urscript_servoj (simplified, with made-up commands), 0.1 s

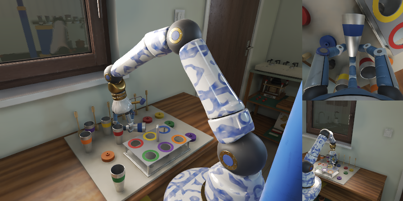R joints 6 35 20 92 -20 64 -90, 530 35 66, -11 -14 -98, -37 93 -9, 24, tips 0 -23 146, 18 12 145, -13 7 143. Torso joints 430. Base. Camera -76 410 522, 69 -59 -42, -65 -76 0
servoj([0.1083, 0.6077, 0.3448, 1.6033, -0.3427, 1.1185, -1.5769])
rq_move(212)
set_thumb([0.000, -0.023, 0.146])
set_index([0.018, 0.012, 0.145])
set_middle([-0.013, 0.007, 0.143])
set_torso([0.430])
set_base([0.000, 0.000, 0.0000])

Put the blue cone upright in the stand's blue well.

servoj([0.1187, 0.5413, 0.3631, 1.5417, -0.3109, 1.2438, -1.6107])
rq_move(240)
set_thumb([0.000, -0.012, 0.141])
set_index([0.010, -0.002, 0.140])
set_middle([-0.010, 0.005, 0.141])
